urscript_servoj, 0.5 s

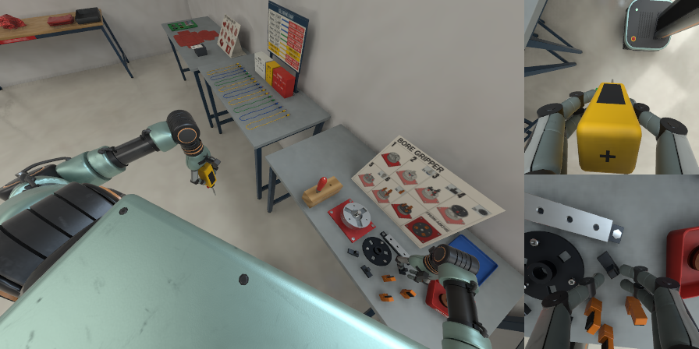R joints 3 28 77 24 -79 102, 426 -457 41, 2 -9 -100, -30 -95 8, 21, tips 0 -19 145, 12 19 146, -12 20 146. L joints -10 65 128 64 -96 34, 353 373 280, 0 0 -100, -100 0 0, 36, tips 0 26 145, 12 -27 147, -12 -27 146. Torso joints 930. Base. Camera 117 31 830, 50 24 -83, 43 -90 0
servoj([0.0503, 0.4909, 1.3389, 0.4110, -1.3829, 1.7751]) # right
rq_move(212) # right
set_thumb([0.000, -0.019, 0.145]) # right
set_index([0.012, 0.019, 0.146]) # right
set_middle([-0.012, 0.020, 0.146]) # right
servoj([-0.1814, 1.1409, 2.2361, 1.1217, -1.6785, 0.5961]) # left
rq_move(183) # left
set_thumb([0.000, 0.026, 0.145]) # left
set_index([0.012, -0.027, 0.147]) # left
set_middle([-0.012, -0.027, 0.146]) # left
set_torso([0.930])
set_base([0.000, 0.000, 0.0000])

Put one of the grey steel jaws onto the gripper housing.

servoj([0.0574, 0.4798, 1.3063, 0.4014, -1.3597, 1.7648]) # right
rq_move(219) # right
set_thumb([0.000, -0.017, 0.146]) # right
set_index([0.012, 0.016, 0.147]) # right
set_middle([-0.012, 0.016, 0.147]) # right
servoj([-0.1798, 1.1427, 2.2374, 1.1240, -1.6792, 0.5978]) # left
rq_move(213) # left
set_thumb([0.000, 0.001, 0.136]) # left
set_index([0.012, -0.006, 0.140]) # left
set_middle([-0.012, -0.006, 0.140]) # left
